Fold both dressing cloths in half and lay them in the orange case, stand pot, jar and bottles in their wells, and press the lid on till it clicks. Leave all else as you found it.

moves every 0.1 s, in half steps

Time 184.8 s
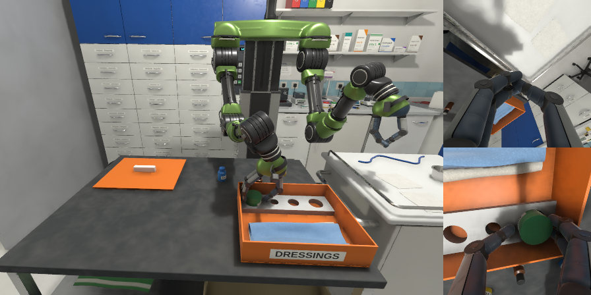C523 R535598382485599498401485504054t500488644i512558647m488558647e515563466 L635558400503598478562481423000t500500640i512500644m488504642e619575478

hold
R506498502
R506490502
R506472502
R504454502t500495501i500502500m500501499
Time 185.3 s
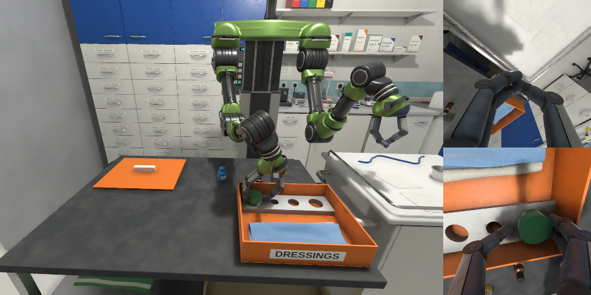C523 R535597382485599498401485503058t500483645i512557647m488558647e515563466 L635558400503598478562481424000t500500640i512500644m488504642e619575478

R504436504t500498500i500504499m500502498
R500426504i500506499m500505498
R500434502i500502500m500502500
R498450502i500499500
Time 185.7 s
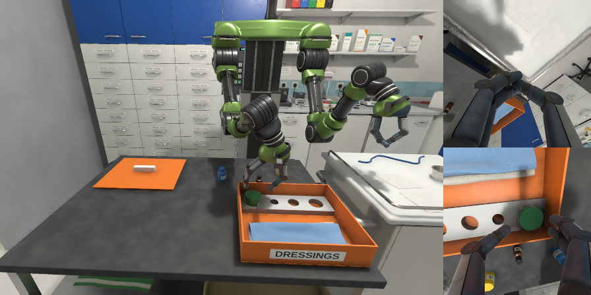C523 R536586382485599498401485503063t500481646i512561646m488560646e516560463 L635558400503598478562481424000t500500640i512500644m488504642e619575478

R498472502m500499501
hold
hold
hold
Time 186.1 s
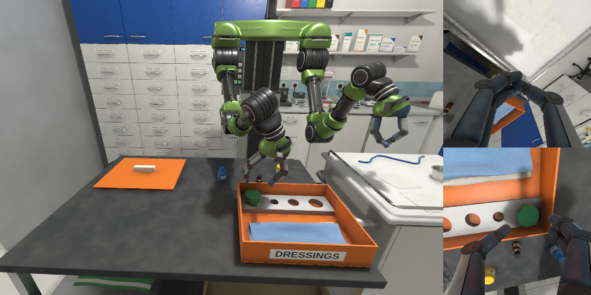C523 R536583382485599498401486503062t500481646i512559647m488560647e516559462 L635558400503598478562481423000t500500640i512500644m488504642e619575478

R507498518500502498500t500483501i500484500m500483500
R517498540500506498500t500469500i500489500m500489500 L500498504
R534498573500510494500i500493500
R549498603500514492500
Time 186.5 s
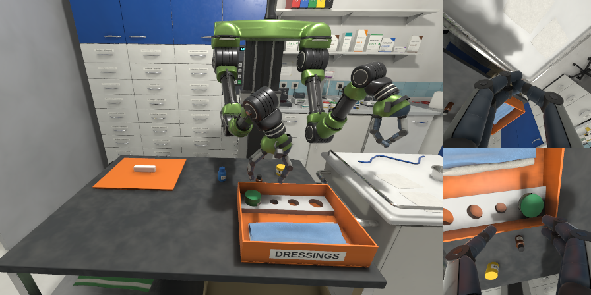C523 R540582389487599499401488507078t500453646i512549647m488548647e516563466 L635558400503598478562481423000t500500640i512500644m488504642e619575478

R560498626500516490500
R564500638500518490500
R564500642500520490500
R564500644500520488500
